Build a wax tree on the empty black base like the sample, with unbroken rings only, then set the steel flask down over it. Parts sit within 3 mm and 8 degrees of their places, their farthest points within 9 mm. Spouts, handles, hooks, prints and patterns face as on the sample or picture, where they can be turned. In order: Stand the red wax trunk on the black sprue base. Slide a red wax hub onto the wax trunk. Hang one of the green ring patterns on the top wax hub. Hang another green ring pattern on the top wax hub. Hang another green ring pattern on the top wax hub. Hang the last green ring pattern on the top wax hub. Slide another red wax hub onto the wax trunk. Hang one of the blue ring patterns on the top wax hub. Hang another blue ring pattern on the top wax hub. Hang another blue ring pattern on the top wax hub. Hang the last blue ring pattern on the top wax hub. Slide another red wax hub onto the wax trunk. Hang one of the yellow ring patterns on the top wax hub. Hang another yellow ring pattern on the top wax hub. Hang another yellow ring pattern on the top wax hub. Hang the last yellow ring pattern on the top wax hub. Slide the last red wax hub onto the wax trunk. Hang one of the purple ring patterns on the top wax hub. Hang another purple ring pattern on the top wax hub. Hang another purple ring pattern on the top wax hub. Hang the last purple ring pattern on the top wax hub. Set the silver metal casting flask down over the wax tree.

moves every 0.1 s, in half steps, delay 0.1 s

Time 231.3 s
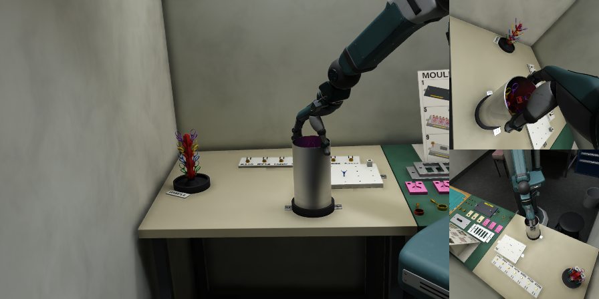C519 R551613573502600501446501584096t513487623i521611622m503607625e607513486

Rt502486493i500508495m501511494
Rt502491495i500507495m501505497
Rt501499499i500506495
Rt502503501i500503497
R500498500i500497500
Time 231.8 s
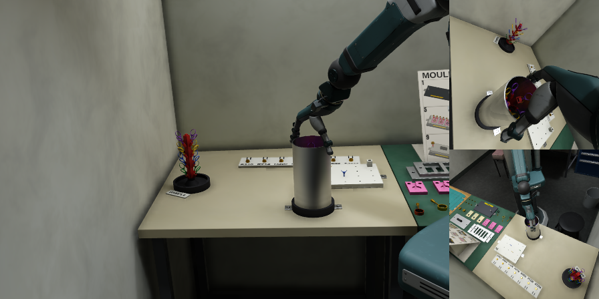C519 R551613573502600501446501584096t516479618i521618618m504615621e607513486

R500486500t499501500
R500468500
R500450500i500499501
R503436500
R510428500500502500500
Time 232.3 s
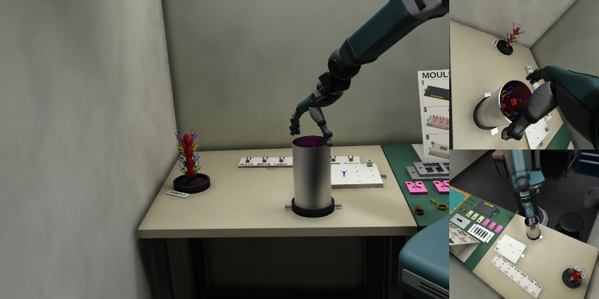C519 R551604573502600501446501584096t515480618i521614619m504614621e610512482

R523424500500504500500
R547430501500510500500
R567440504500514500500
R562462502500512500500
R547480501499508498500
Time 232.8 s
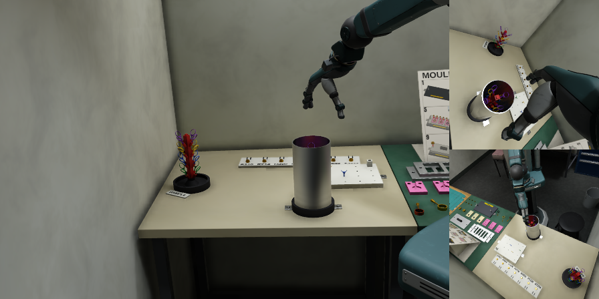C519 R563588573502600501453500588096t515480618i521614620m504614621e616509473

R525492503499504498500
hold
hold
hold
hold
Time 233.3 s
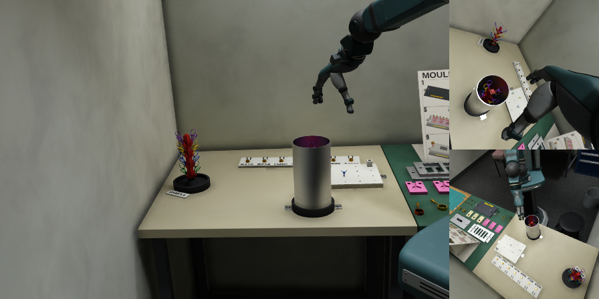C519 R566587573502600500455501589096t515480618i521614620m504614621e617509472

hold
hold
hold
hold
hold
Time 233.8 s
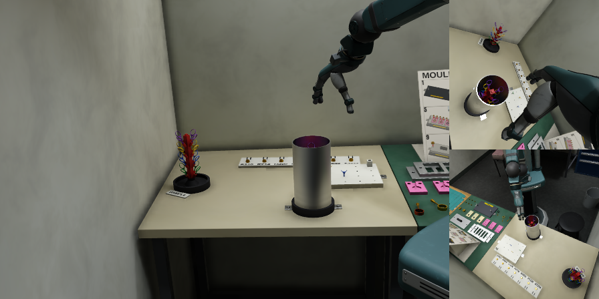C519 R566587573502600500455501589096t515480618i521614620m504614621e617509472

done
